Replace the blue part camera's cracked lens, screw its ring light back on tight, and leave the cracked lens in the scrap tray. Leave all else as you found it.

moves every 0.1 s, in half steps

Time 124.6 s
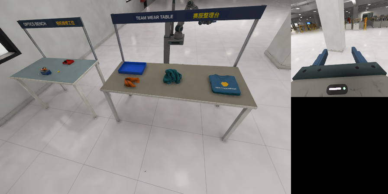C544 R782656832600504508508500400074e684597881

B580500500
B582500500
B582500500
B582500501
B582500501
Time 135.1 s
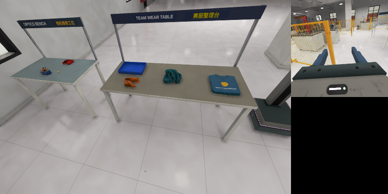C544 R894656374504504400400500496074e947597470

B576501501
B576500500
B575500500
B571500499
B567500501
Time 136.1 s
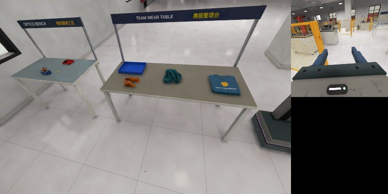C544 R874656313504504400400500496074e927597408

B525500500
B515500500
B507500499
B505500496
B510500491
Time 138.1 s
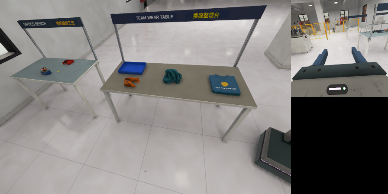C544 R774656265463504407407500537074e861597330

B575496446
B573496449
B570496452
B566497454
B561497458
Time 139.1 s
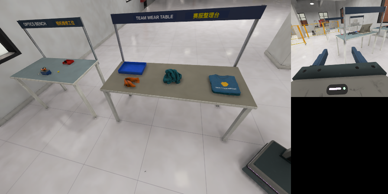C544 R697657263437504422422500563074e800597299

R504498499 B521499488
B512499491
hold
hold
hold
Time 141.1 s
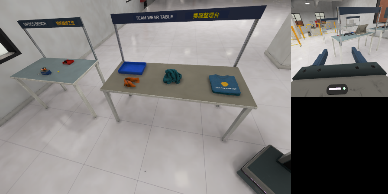C544 R672656256434504425425500566074e777596289

B561501497
B567500496
B571500494
B574500494
B576500495
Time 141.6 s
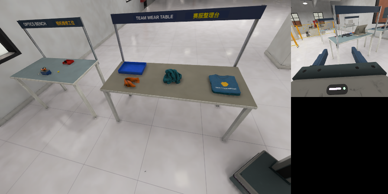C544 R641656243433504426426500567074e746596273

B577500494
B577500493
B576500493
B575500493
B572500493
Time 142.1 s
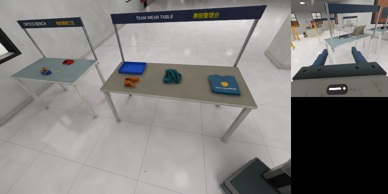C544 R606656228431504427427500569074e711597257

B568500494
B563500494
B557500495
B551500495
B544500495
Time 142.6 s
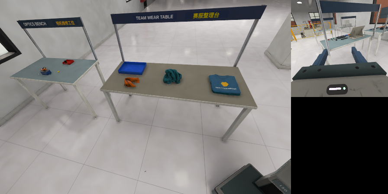C544 R577656217430504429429500570074e683597244

B537500496
B528500497
B520500498
B511500499
B506500498
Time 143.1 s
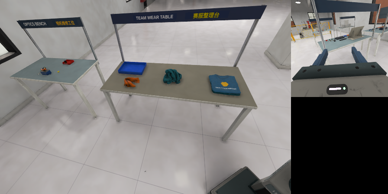C544 R564656212429504429429500571074e670597238

B506500494
B513500487
B523500478
R496502501 B532499470
B540499462
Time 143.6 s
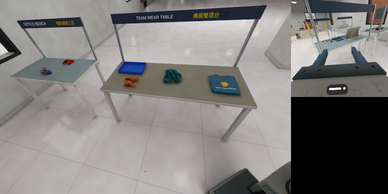C544 R553656216426504433433500574074e661596237

B546498456
B553498452
B559497446
R498500502 B564497441
B568496436
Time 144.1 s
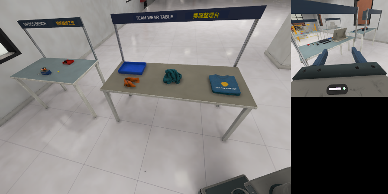C544 R519656235415504447447500585074e628597236

B572496433
R500500502 B575495431
B577495430
B577495429
B577495430
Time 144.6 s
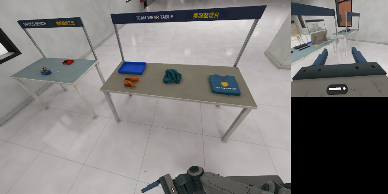C544 R478656270405504469469500595074e584596244

R500500502 B576495430
B574495431
B571495434
B568496438
B563496444
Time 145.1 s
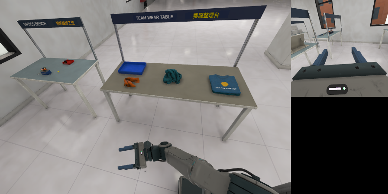C544 R447656313400504493493500600074e544597263

B558497449
R502498498 B551497453
B544498461
B537498467
B529499474
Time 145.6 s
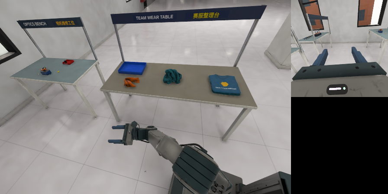C544 R432656345400504508508500600074e520597280

R500500498 B521499481
B513499489
R501498496
hold
hold
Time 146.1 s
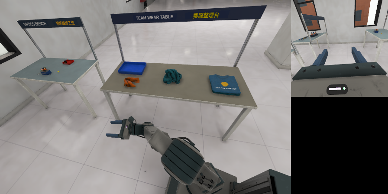C544 R428656352401504512512500599074e514597284

hold
hold
B500500500
R500504500
R500510500e500510500
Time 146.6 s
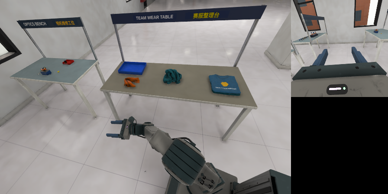C544 R428656352401504512512500599074e514597284

R500518500e502520500
R500526500e504528501
R500530500e502532500
R500538500e502538500
R500544500e500544500
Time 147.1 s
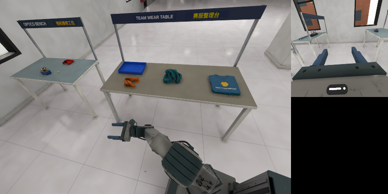C544 R428663352401504512512500599074e514604284

R500550500e496548501
R500556500e488550500
R500552500e492548500
R500548500e496546499
R502542500e502544500
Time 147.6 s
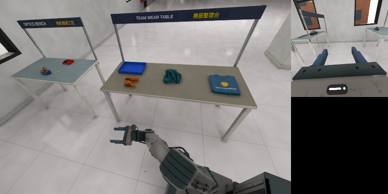C544 R428676352401504512512500599074e513616284

R502544500e502544500
R500544500e502544500
R500544500e500546500
R500546500e498546500
R500544500e500544500
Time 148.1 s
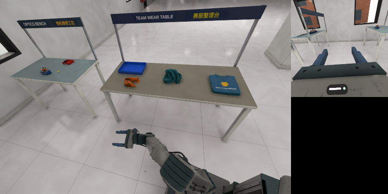C544 R428687352401504512512500599074e513627284

R500542500e502542500
R500540500e502542500
R500544500e498544500
R500546502e498544500
R500544502e500544500
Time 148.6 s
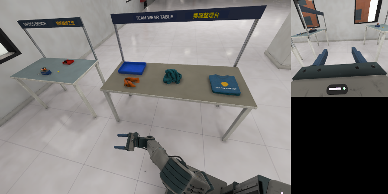C544 R428699352401504512512500599074e512638284

R500542500e502544500
R500542498e502544500
R500542500e502544500
R500546500e500546500
R500546500e500546500
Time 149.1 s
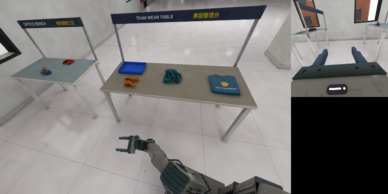C544 R428709352401504512512500599074e513649284

R500546500e502544500
R502544500e500544500
R502544500e498544500
R500544500e498544500
R500542500e502542500
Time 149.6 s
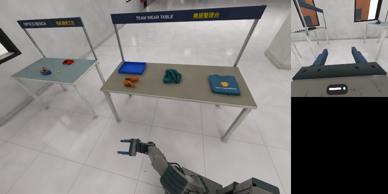C544 R428721352401504512512500599074e513660284

R500544500e500544500
R500542500e502544500
R500544500e502544500
R500542500e502544500
R500546500e498546500
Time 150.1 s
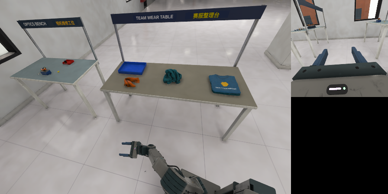C544 R428732352401504512512500599074e513671284

R500544500e500546500
R500546500e500546500
R500544500e502544500
R500546502e500546500
R500546502e500546500
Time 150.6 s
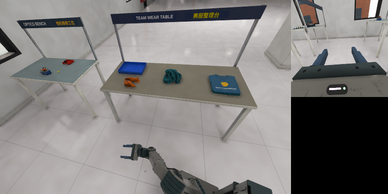C544 R428743352401504512512500599074e513683284

R500548500e498546500
R500544500e500544500
R500540500e504542499
R500532500e512540500
R500526500e512532500
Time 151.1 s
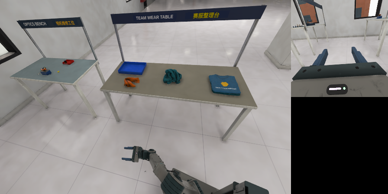C544 R428754352401504512512500599074e514694284

R502518500e506520499
R500510500e500510500
hold
hold
R500502500
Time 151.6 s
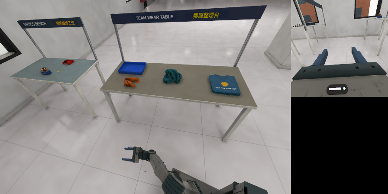C544 R428756352401504512512500599074e515696284

hold
hold
hold
R500506500e500506500
R500518500e500518500
R500536500e498534500
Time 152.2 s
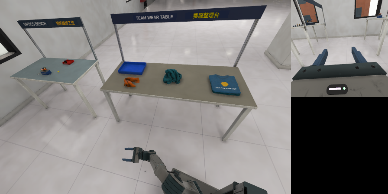C544 R428759352401504512512500599074e514698284

R500550500e494546501
R500558500e490552500
R500554500e492550500
R500546500e498546500
R500542500e500544500
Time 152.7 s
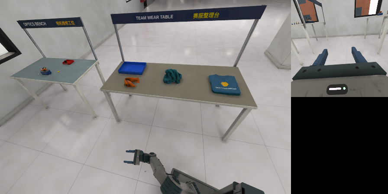C544 R428771352401504512512500599074e513710284

R500542500e500544500
R500544500e500544500
R502540500e504542501
R500532500e512538500
R500518500e514524499
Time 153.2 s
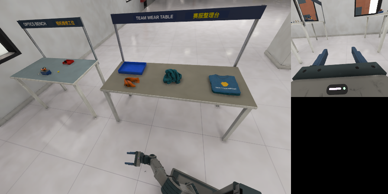C544 R428781352401504512512500599074e513720284

R500506500
hold
hold
hold
hold
R506518503500498498460
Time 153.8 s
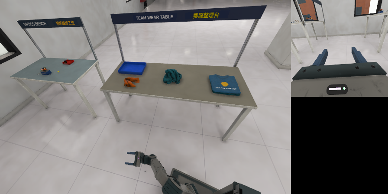C544 R428781352401504512512500599074e515721284

R513538507499496494460
R522568510498496489460
R530590514498494487486e433538522
R536610517499492484500e417552531
R539616518499490484500e415560541
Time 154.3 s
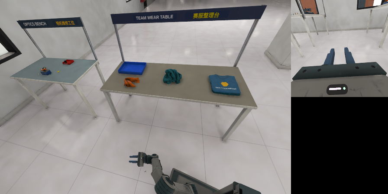C544 R434799354401513507507500600030e502729289

R540616516499490484500e420566548
R539616518499490482500e425570553
R539614518499490482500e430574556
R539614518499490482500e438578560
R539614518501490484500e442584558
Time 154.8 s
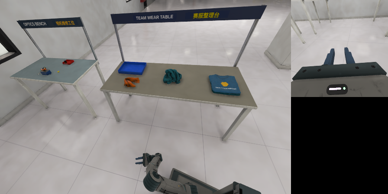C544 R444827358404528499499500600030e484746302

R539614518501490484500e449586557
R540616516501490482500e460586560
R539614518501492482500e480568572
R541612518501492482500
R541612518501490482500
